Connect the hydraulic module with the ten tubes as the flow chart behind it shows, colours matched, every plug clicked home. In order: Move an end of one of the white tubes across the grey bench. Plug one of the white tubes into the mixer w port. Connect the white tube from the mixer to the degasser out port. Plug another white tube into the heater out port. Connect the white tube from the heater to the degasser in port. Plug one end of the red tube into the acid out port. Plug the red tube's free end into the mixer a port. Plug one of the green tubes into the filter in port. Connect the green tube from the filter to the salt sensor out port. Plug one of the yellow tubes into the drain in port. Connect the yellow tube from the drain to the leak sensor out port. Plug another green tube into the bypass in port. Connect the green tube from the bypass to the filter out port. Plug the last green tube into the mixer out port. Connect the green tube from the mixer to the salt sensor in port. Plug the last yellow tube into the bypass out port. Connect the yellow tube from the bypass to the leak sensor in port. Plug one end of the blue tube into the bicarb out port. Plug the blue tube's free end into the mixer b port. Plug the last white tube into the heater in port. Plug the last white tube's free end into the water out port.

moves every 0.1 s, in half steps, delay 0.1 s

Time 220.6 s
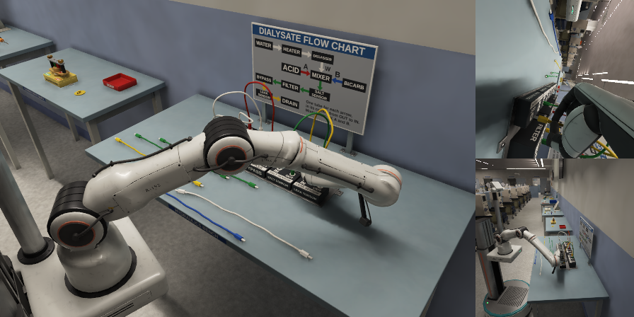C535 R558682497514545588402494518000t525556654i527573656m509564589r486561579l469560572e490607421

R500498500500500498500
hold
R500500500
R498504500
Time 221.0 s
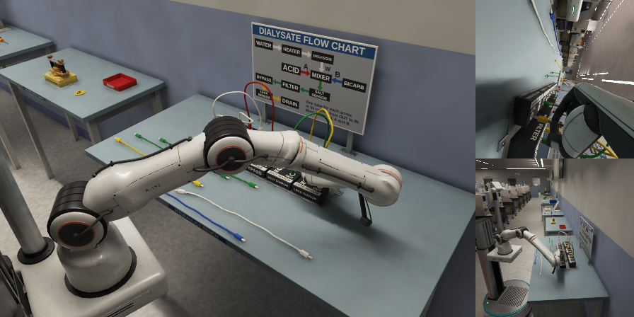C535 R558682498514545588402495518000t525556654i527573656m509564589r486561579l469560572e490607421

R498510500
R498512500
hold
hold
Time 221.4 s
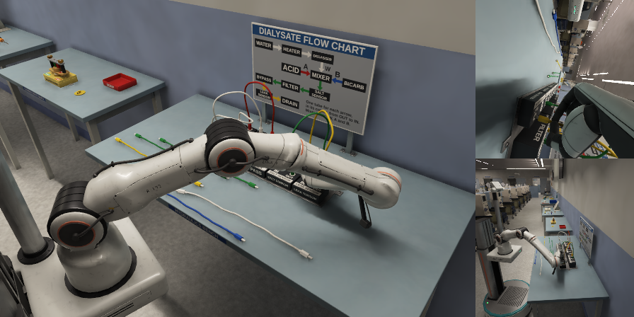C535 R558684498514545588402495518000t525556654i527573656m509564589r486561579l469560572e490608421

hold
R498506498
R498514498
R498518500
R496520500
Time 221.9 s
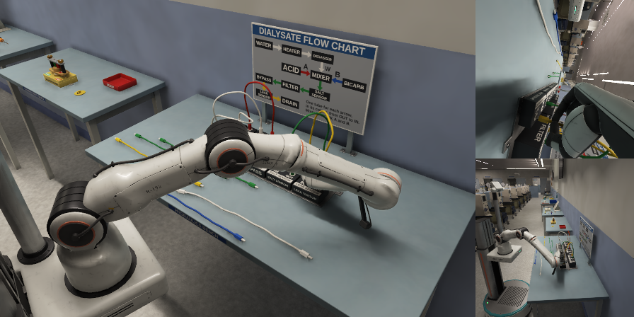C535 R558685498514545588402495519000t525557654i527573656m509564589r486561579l469560572e491609421

R496520500
R496524498t502515492i503485491
R496528500t501512494i502488493m500499501r500499501l501499501
R496530500t501511495i502489494m500499502r500499502l501499502
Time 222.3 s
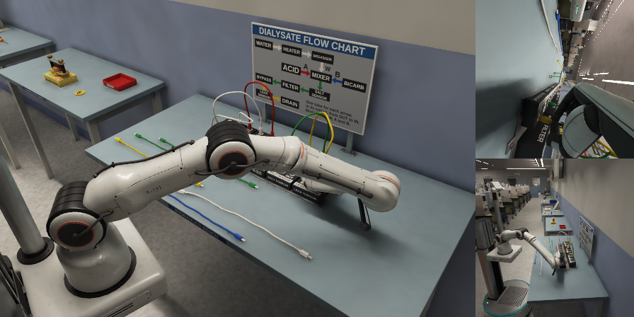C535 R558687498514545588402495519000t525557654i527573656m509564589r486561579l469560572e491610421

R496532498t501509496i500490495m500499503r500499503l501499503
R500536498t502510496m500500503
Rt504511496i502488494
R498530502
